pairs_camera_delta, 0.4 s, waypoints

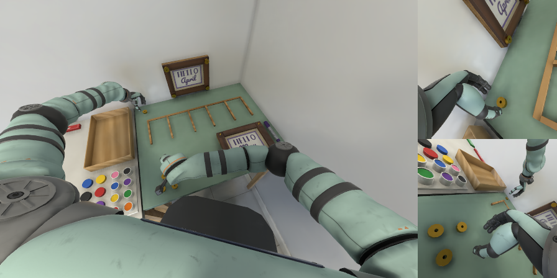R -157 122 580, 2 54 84, -63 -65 43, 40, tips 13 13 105, 18 65 105, 4 66 105. L -379 -186 783, 1 54 84, -15 84 -53, 42, tips 13 -12 104, 18 -67 106, 3 -67 105. Base. Head 12 53. Camera 615, -1 -54 -84

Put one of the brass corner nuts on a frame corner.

R: position x=-38 y=+24 z=+9 rotation rx=-0.3 ry=-5.4 rz=-8.3 grip=-1 thumb thumb_x=+0 thumb_y=+0 thumb_z=+0 index index_x=+0 index_y=-1 index_z=+0 middle middle_x=+0 middle_y=+0 middle_z=+0 | L: position x=+0 y=+0 z=+0 grip=+1 thumb thumb_x=+0 thumb_y=+0 thumb_z=+0 index index_x=+0 index_y=-1 index_z=+0 middle middle_x=+0 middle_y=+0 middle_z=+0 | base forward=+0 left=+0 turn_left=+0.0
